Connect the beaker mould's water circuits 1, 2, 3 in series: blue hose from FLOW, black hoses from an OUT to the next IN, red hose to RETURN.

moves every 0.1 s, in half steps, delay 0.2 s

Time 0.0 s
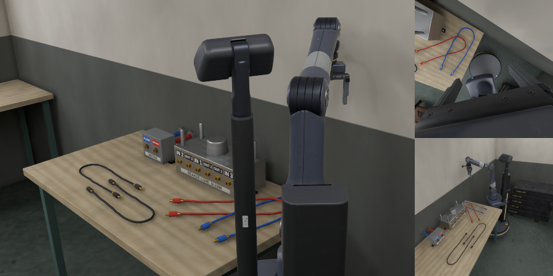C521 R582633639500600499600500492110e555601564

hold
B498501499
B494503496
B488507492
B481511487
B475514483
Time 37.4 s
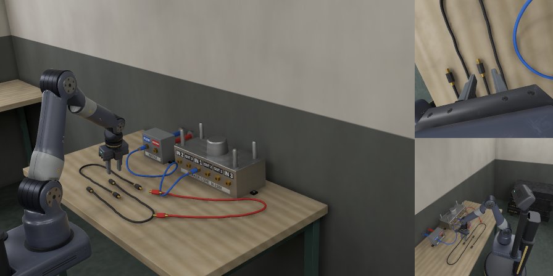C521 R385726732484597520579500561036e367610664

hold
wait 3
R502498496
R503498497
hold
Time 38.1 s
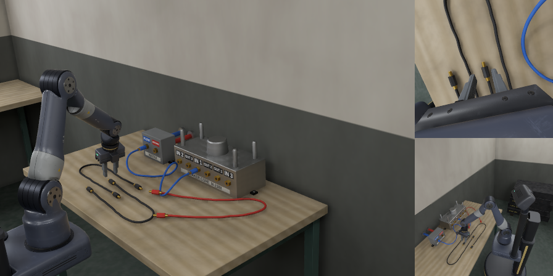C521 R383727732484597520579500561036e367611665

R501500498
hold
hold
R502522501500500500497
R503546503
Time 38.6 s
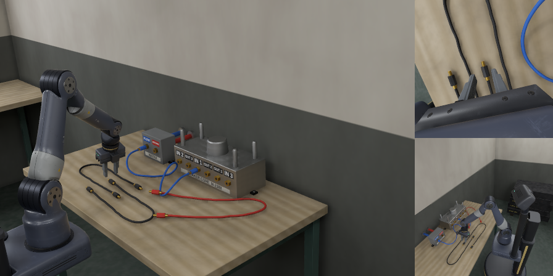C521 R384727732484597520579500561036e367611665

R501552503
R500544500
R501524498
hold
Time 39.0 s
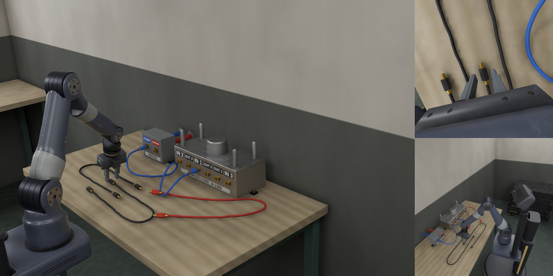C521 R384735733484597520579500561033e369614670

hold
R499500497500500500467
hold
R500500500
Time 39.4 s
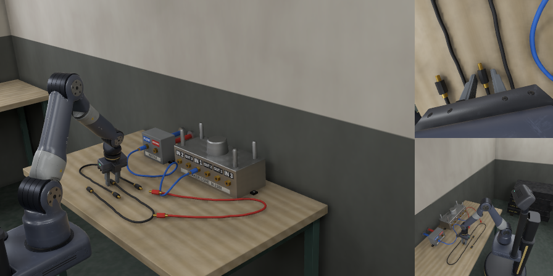C521 R384738733484597520579500561033e370615672

hold
hold
hold
hold
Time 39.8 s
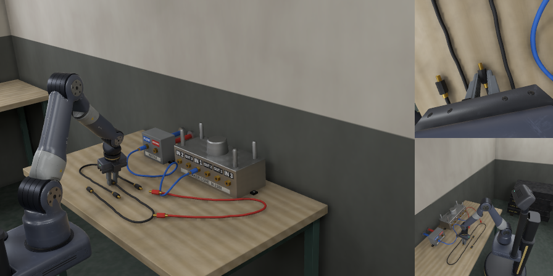C521 R384738732484597520579501561017e370615672

hold
R503474499
R503444497502502501500
R505410493502504501500
R507388494500508500500
R509376493498516499500
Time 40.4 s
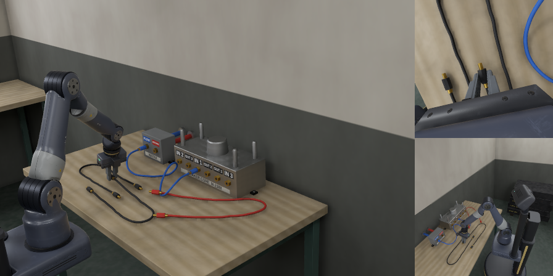C521 R384730732484596521580500560017e369613669

R515376489500524500500
R541388476500532500500
R568412462499538502500
R592446448499540502500
